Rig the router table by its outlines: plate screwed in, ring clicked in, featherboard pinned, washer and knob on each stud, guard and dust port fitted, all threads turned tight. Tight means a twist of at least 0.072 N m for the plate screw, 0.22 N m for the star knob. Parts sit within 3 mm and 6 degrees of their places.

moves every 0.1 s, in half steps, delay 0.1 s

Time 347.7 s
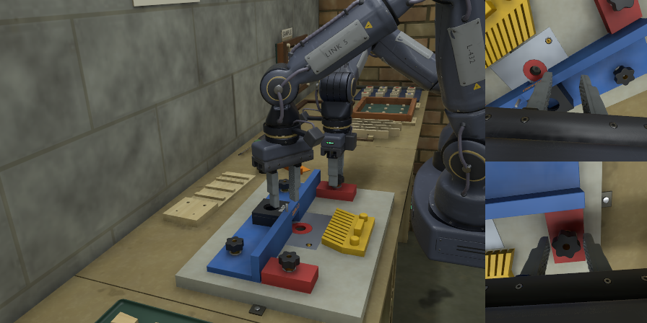C520 R552610496500600500546500589044e588525561 L515596443500600500412500453036e579494431

hold
R502498500500500500500
hold
hold
R502498500500524500500
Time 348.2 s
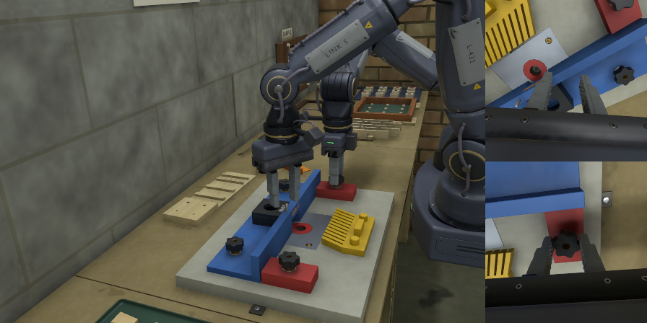C520 R553610495500600500546500589034e588525561 L515596443500600500412500453036e579494431

R502498500500568500500
R502498500500598500500
R502498500500606500500
R502498500500606500500e510478480
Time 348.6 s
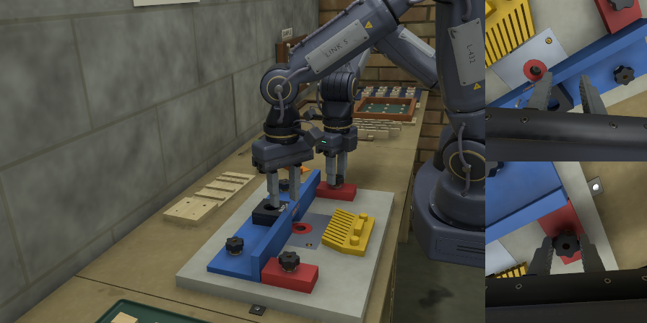C520 R553610496499600500579500561034e590521558 L515596443500600500412500453036e579494431

R502500500500608500500
R502500500500608500500
R502500500500608500500
R502500500500608500500
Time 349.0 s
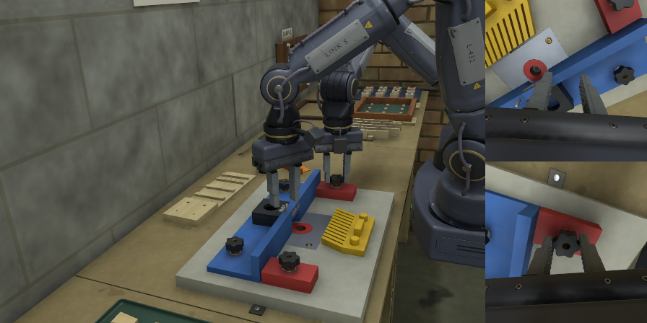C520 R553610496499600500599501485034e593515553 L515596443500600500412500453036e579494431

R502500500500608500500
R502500500500608500500
R502500500500606500500e510484476
R502500500500606500500
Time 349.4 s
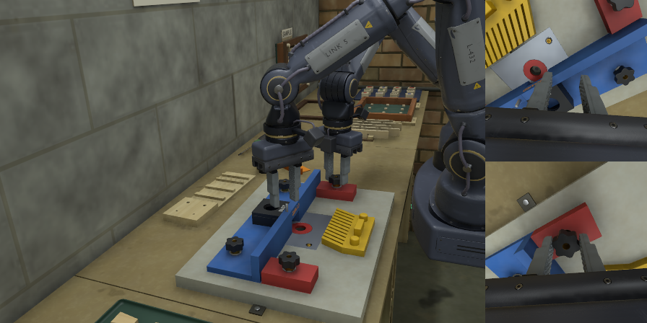C520 R553610496500600501556501417034e596510546 L515596443500600500412500453036e579494431

R502500500500608500500
R502500500500610500500
R500500500500608500500
R502500500500608500500
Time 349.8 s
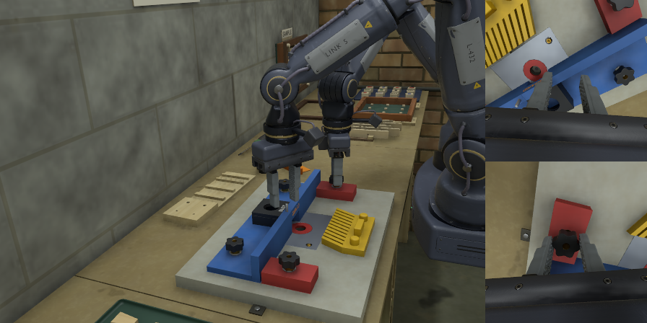C520 R553610495500600501478501402034e599506540 L515596443500600500412500453036e579494431

R502500500500606500500
R502500500500598500500
R502500500500580500500e508494482
R502500500500568500500
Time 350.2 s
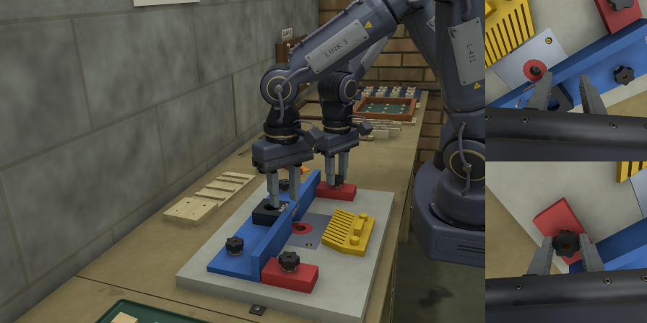C520 R553610495501600500415501447034e603503532 L515596443500600500412500453036e579494431

R502500502500566500500
R502500502500564500500
R502500502500564500500
R502500502500550500500
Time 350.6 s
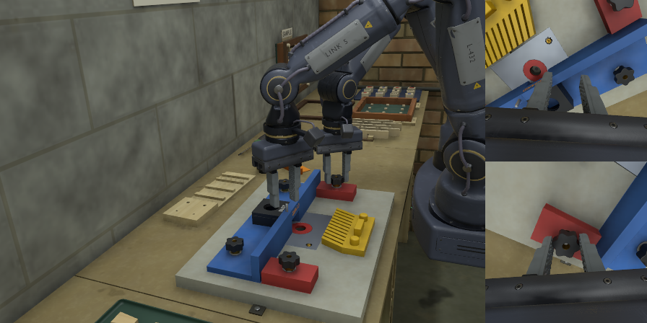C520 R553610495501600500400501495034e604502528 L515596443500600500412500453036e579494431

R502500500500526500500
hold
hold
R502500502500504500512
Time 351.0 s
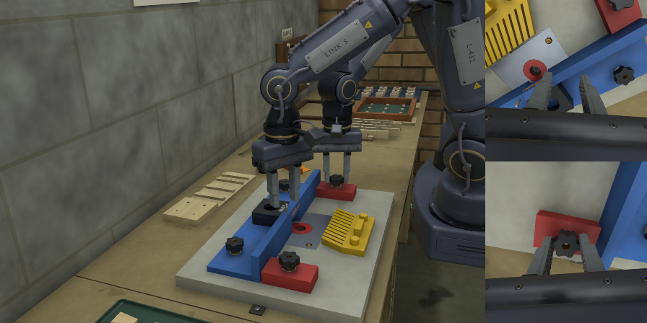C520 R553610495500600500401500515034e605502526 L515596443500600500412500453036e579494431

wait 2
R502500502500504500500
hold
R502498500
R502494500 L504498504
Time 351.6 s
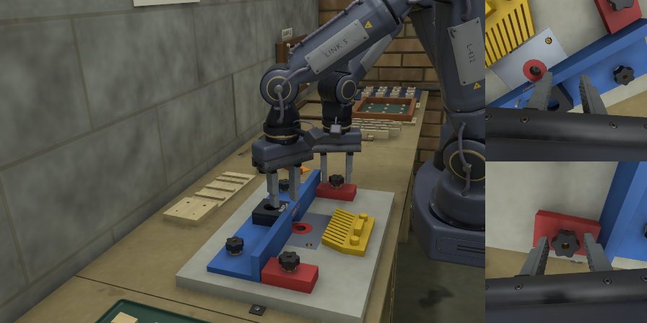C520 R553610496500600500401500517046e605502526 L515596443500600500412500453036e579494431

R504482500 L506498516
R504466502 L507498532
R512448514 L511502562
R521440532 L514506590
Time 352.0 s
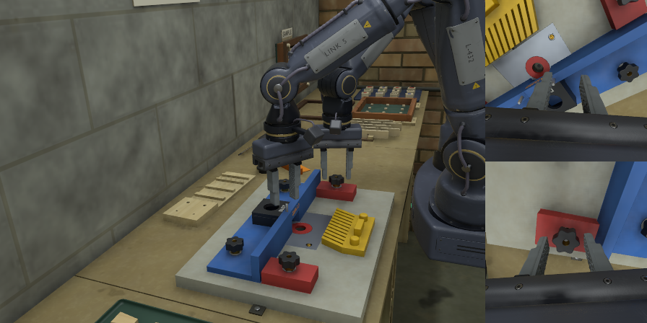C520 R553606495500600500401500517046e607500527 L515596446500600500412500453036e579493432

R539450563 L518510608
R554464587 L520512614
R564476597 L518514614
R564482599 L518514614e487510572
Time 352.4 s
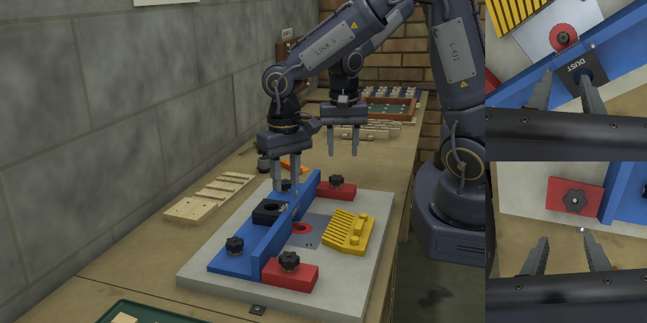C520 R560595508500600499401500517046e620494537 L519598468500600500412500453036e577494441

R564486599 L518514614
R566488603 L520516618
R566490601 L520516616
R564494601 L518516614
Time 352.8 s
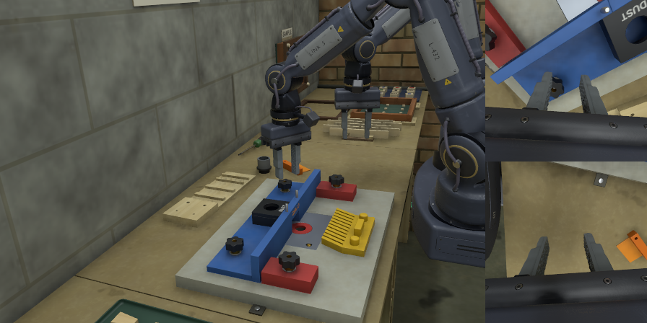C520 R574592530500600499401500517046e637491549 L523602493500600499412500453036e574497457

R560500593 L518516614
R551506579 L516516612
R533516551 L516518610
R516522522 L518520612e503544580
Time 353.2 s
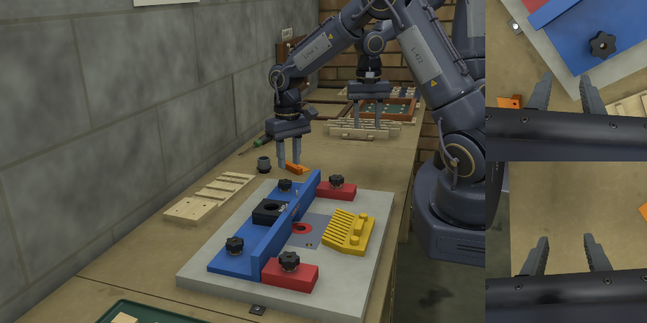C520 R588592550500600499401500517046e653492556 L527605519500600499412500453036e573503474

R504514504 L518520610e505550578
L518522612e503556576
L514524598
R502498498 L512530586
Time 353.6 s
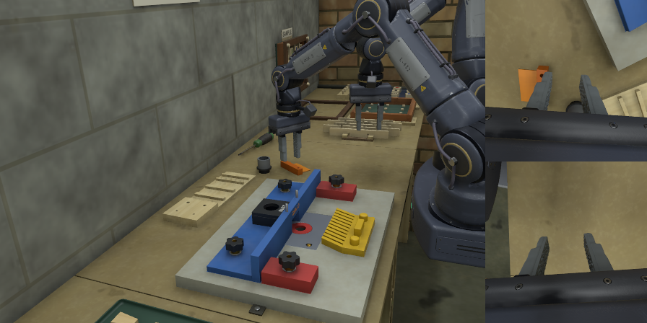C520 R589596553501600499401501517046e653492556 L531610544500600499412500453036e574514491

L509530552
L504528522
L500514504
L500504500
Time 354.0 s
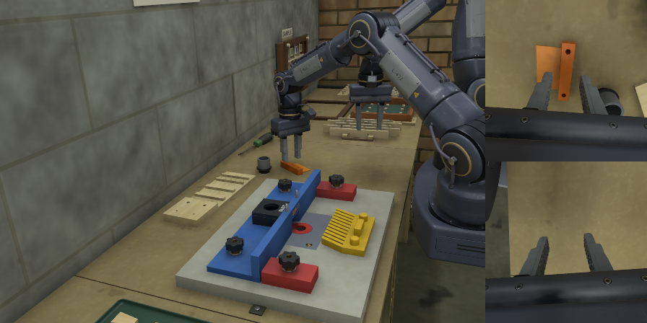C520 R590595553500600499401501517046e654492556 L533617557500600499412500453036e574523500

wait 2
L500498496
hold
R500500496 L500498496
R498500494 L500498494
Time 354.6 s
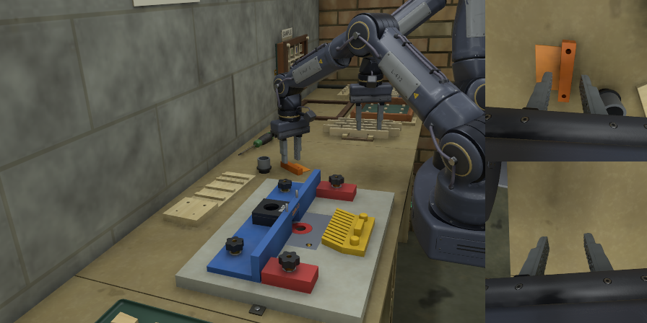C520 R590595553500600499401501517046e653492556 L533618557500600500412500453036e573524500

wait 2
R502498498 L500498498
hold
L500504498
L502514500
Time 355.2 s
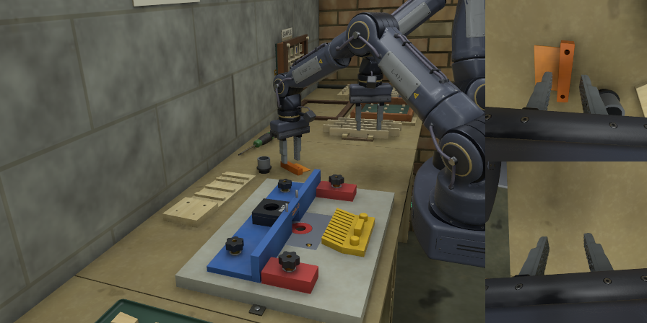C520 R589596553500600499401501517046e653492556 L532618557500600500412500453036e573523500

L502524500
L502526500
L502522498
hold
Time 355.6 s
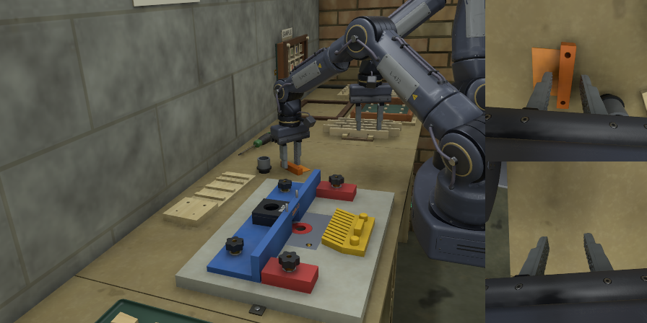C520 R589596553500600499401501517046e653492556 L532622557500600500412500453036e572526501

hold
L502498498500500500464
hold
hold
L500498498
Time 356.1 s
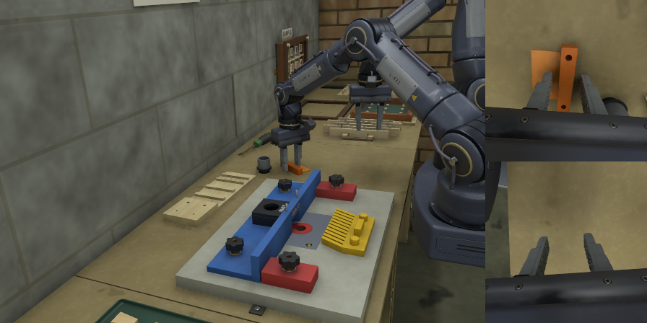C520 R589596553500600499401501517046e653492556 L533624557500600500412500453036e572526502

hold
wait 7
L502500498
L502500500
hold
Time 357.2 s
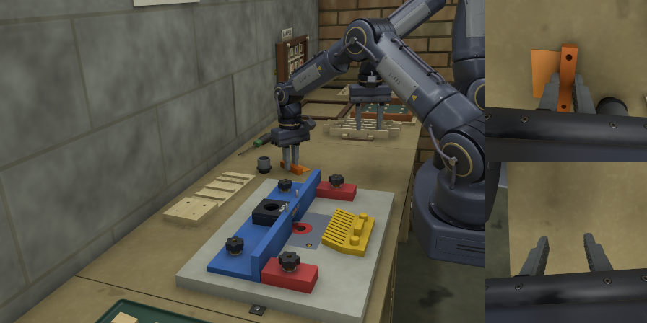C520 R589596553500600499401501517046e653492556 L533624557500600500412500453017e572526502

hold
hold
L502482496
L500462494
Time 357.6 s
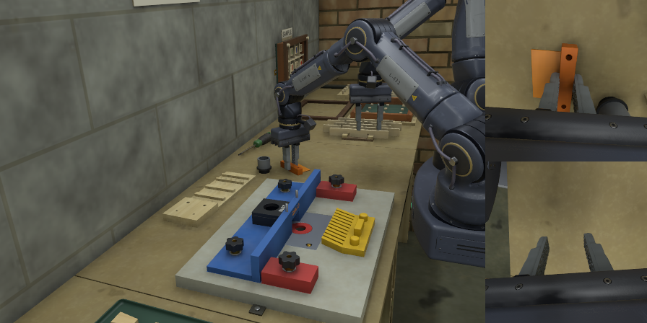C520 R589596553500600499401501517046e653492556 L533624557500600500412500453017e572526502

L498434478500506500500
L495420454500512500500
L493426420500522500500
L490446396500528500500
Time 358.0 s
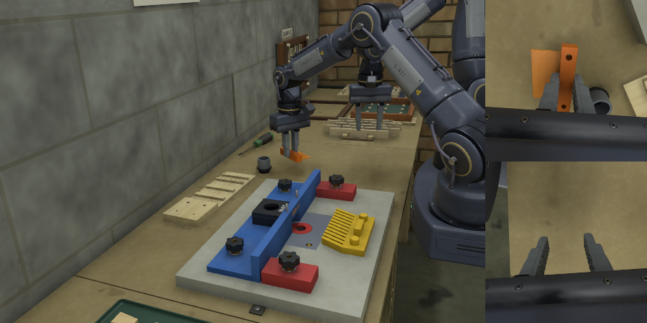C520 R589596553500600499401501517046e653492556 L532610550500600500409500459017e573518495

L488460384500530500500e502440416
L488470380500532500500e502448416
L488474376498534500500
L488476378498534500500
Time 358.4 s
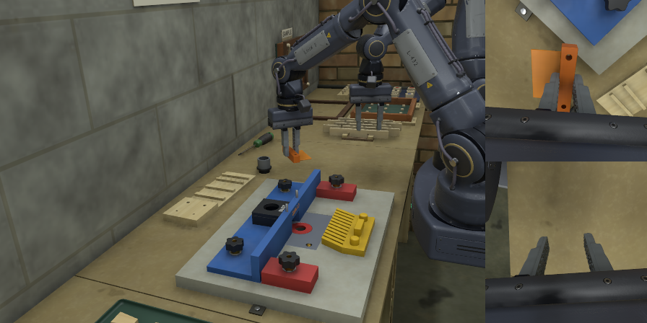C520 R589596553500600499401501517046e653492556 L529601525500600500402500482017e574504477

L486478376498532500500
L486480378500532500500
L488482378500532500500
L488484378498534500500
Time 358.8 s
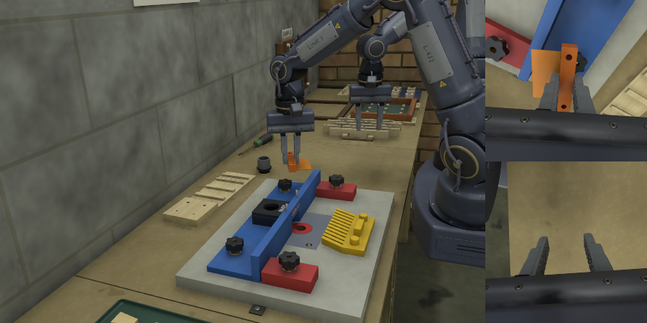C520 R589596552501600499401501517046e653492556 L525597499500600500400500507017e574497456

L488486376498534500500
L488488376498534500500
L490492388500530500500
L490500400500528500500
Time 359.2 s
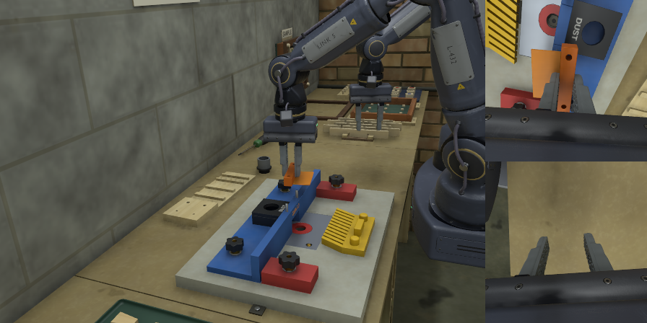C520 R589596552501600499401501517046e653492556 L522595472500600500405500532017e577494437

L493510432498518500500
L499518468498508500500
L500514490
L502502498500502500500
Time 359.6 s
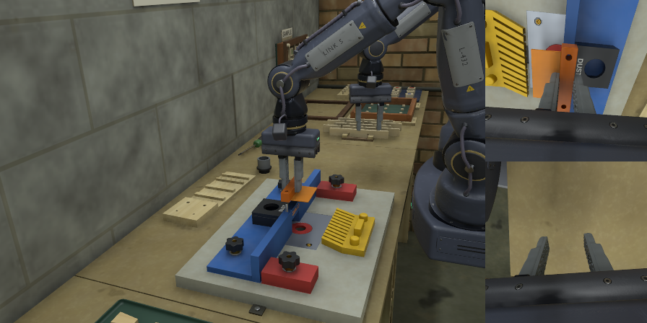C520 R589596552501600500401501517046e653492556 L521597460500600500410500543017e578494430

L502498500
hold
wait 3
L502498502
hold
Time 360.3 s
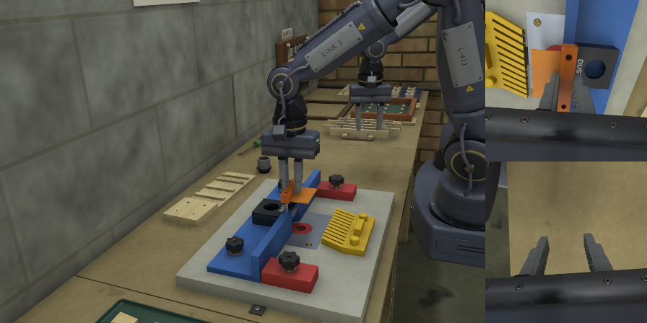C520 R589596552501600500401501517046e653492556 L520598460500600500410500543017e578494431

L502498500
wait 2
L502502500
L502506500
hold
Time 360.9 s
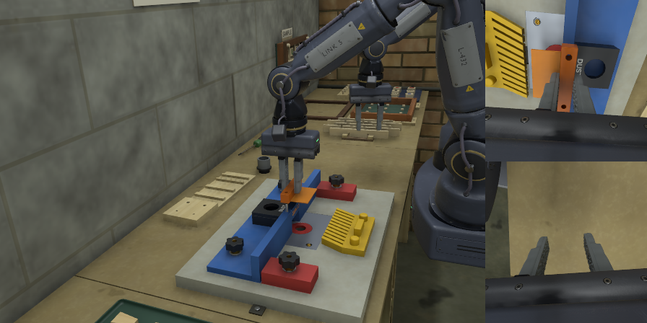C520 R589596552501600500401501517046e653492556 L520598460500600500410500543017e578494431

L502500500
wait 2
L502502500
L502506500500500502500
L502510500
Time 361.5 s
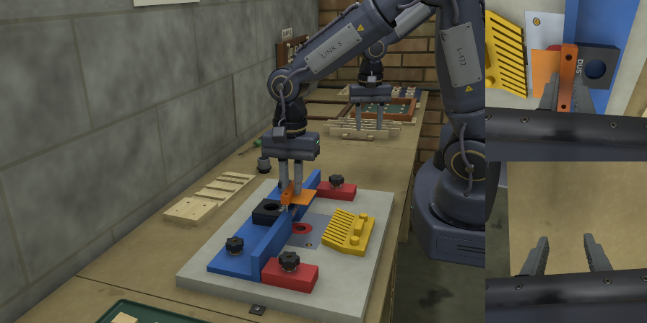C520 R589596552501600500401501517046e653492556 L520599460500600500410500543017e577494431

L502512498
L502514498
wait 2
L502508498
L502500498
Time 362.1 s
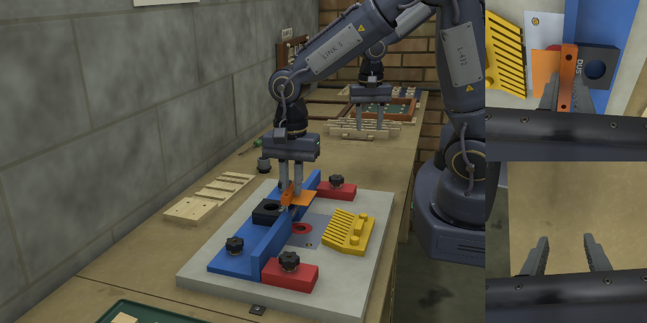C520 R589596552500600500401501517046e653492556 L520599460499600500410499543017e577494431

L502494498
L502488500
L504488500
hold
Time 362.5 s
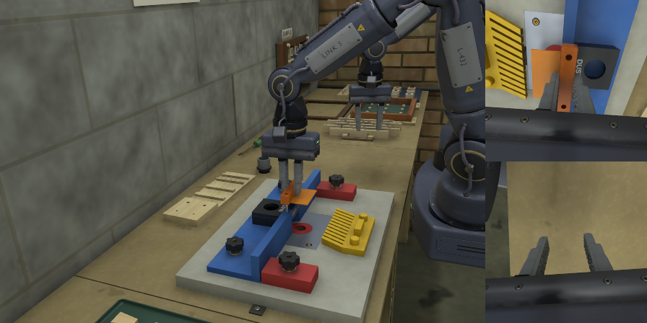C520 R589596552501600500401501517046e653492556 L520598460499600500410500543017e578494431

hold
hold
L500502500
L500506500
hold
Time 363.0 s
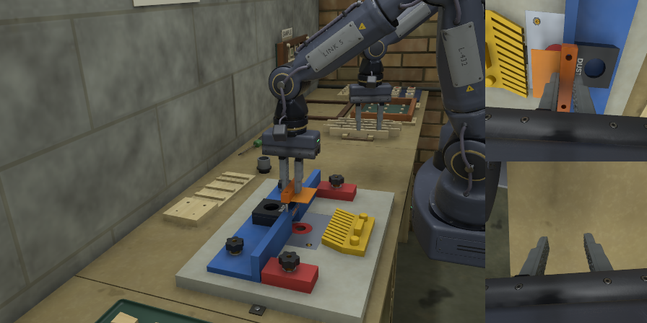C520 R589595552501600500401501517046e653492556 L521598460499600500410500543017e578494431

L502500498
hold
hold
L502502500
L502508500500498498500e496500512
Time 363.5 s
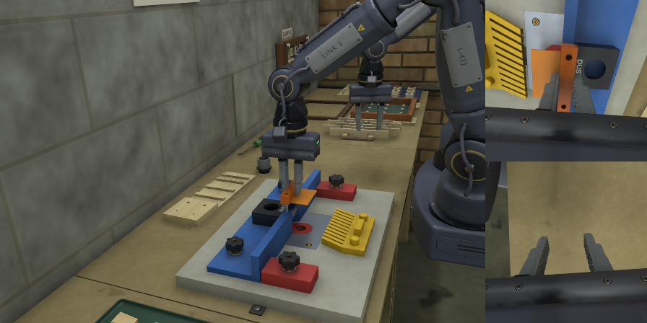C520 R589595552501600500401501517046e653492556 L520598460499600500410500543017e578494431

L504510498
L504514498500500500500
hold
hold
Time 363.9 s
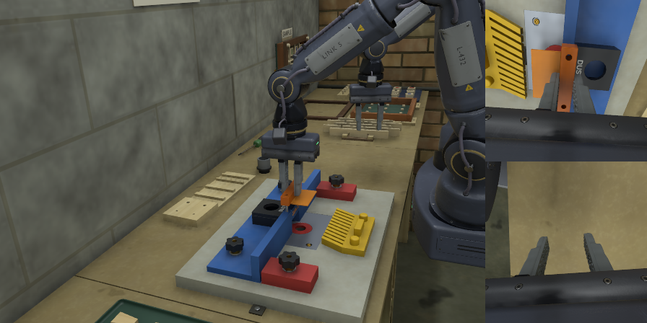C520 R589595552500600500401501517046e653492556 L520599460500600500409500543017e577494432

L504508500
L504502500
L504494500
L504488500
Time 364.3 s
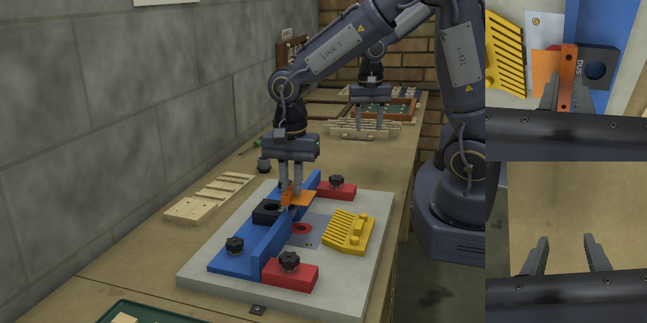C520 R589596552501600500401501517046e653492556 L520599460500600500410500543017e577494432

L502488500
hold
hold
hold
L502502498
